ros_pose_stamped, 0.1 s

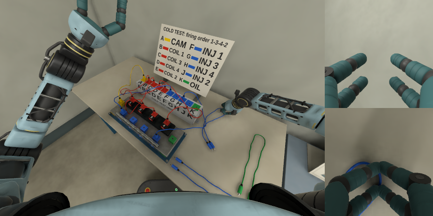R 525 -425 842, 36 -13 -93, -35 -94 0, 0, tips 18 -3 130, 19 6 131, -19 4 130, -19 -5 130. L 506 103 1362, 44 -67 60, 16 -60 -78, 30, tips 19 23 131, 19 -24 131, -19 -24 131, -19 23 131. Base. Head -2 52. Camera 129 -3 1399, 61 -2 -79, -4 -100 0
right_pose: {position: {x: 0.5250, y: -0.4247, z: 0.8418}, orientation: {x: 0.965, y: -0.175, z: 0.190, w: 0.034}}
right_gripper: {position: 0.0000}
right_thumb: {thumb_x: 0.0182, thumb_y: -0.0032, thumb_z: 0.1297}
right_index: {index_x: 0.0186, index_y: 0.0057, index_z: 0.1312}
right_middle: {middle_x: -0.0186, middle_y: 0.0041, middle_z: 0.1300}
right_ring: {ring_x: -0.0186, ring_y: -0.0051, ring_z: 0.1300}
left_pose: {position: {x: 0.5060, y: 0.1027, z: 1.3622}, orientation: {x: -0.170, y: 0.414, z: -0.878, w: 0.168}}
left_gripper: {position: 0.0301}
left_thumb: {thumb_x: 0.0185, thumb_y: 0.0227, thumb_z: 0.1309}
left_index: {index_x: 0.0186, index_y: -0.0236, index_z: 0.1313}
left_middle: {middle_x: -0.0186, middle_y: -0.0235, middle_z: 0.1315}
left_ring: {ring_x: -0.0186, ring_y: 0.0230, ring_z: 0.1311}
base: {forward: 0.0000, left: 0.0000, turn_left: 0.000}
head: {pan: -0.036, tilt: 0.909}

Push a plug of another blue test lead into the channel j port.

right_pose: {position: {x: 0.5087, y: -0.4638, z: 0.8421}, orientation: {x: 0.961, y: -0.187, z: 0.203, w: 0.038}}
right_thumb: {thumb_x: 0.0183, thumb_y: 0.0237, thumb_z: 0.1103}
right_index: {index_x: 0.0186, index_y: -0.0348, index_z: 0.0955}
right_middle: {middle_x: -0.0186, middle_y: -0.0339, middle_z: 0.0967}
right_ring: {ring_x: -0.0186, ring_y: 0.0334, ring_z: 0.0977}
left_pose: {position: {x: 0.5060, y: 0.1026, z: 1.3623}, orientation: {x: -0.170, y: 0.413, z: -0.879, w: 0.168}}
left_gripper: {position: 0.0306}
left_thumb: {thumb_x: 0.0185, thumb_y: 0.0232, thumb_z: 0.1309}
left_index: {index_x: 0.0186, index_y: -0.0240, index_z: 0.1312}
left_middle: {middle_x: -0.0186, middle_y: -0.0231, middle_z: 0.1310}
left_ring: {ring_x: -0.0186, ring_y: 0.0231, ring_z: 0.1314}
head: {pan: -0.034, tilt: 0.909}
